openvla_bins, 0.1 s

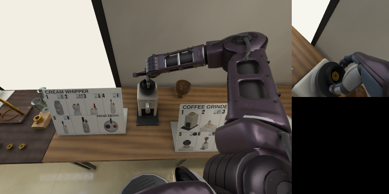R 10 -83 655, -1 63 78, -10 -78 62, 50, tips 12 7 104, 20 70 105, 5 70 105, -9 36 47, -18 35 43. Base. Head -22 51. Camera 734, 0 -63 -78

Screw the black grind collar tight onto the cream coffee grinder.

128 129 128 128 153 158 111 128 128 128 128 128 128 128 128 128 128 128 128 128 128 128 128 128 128 128 128
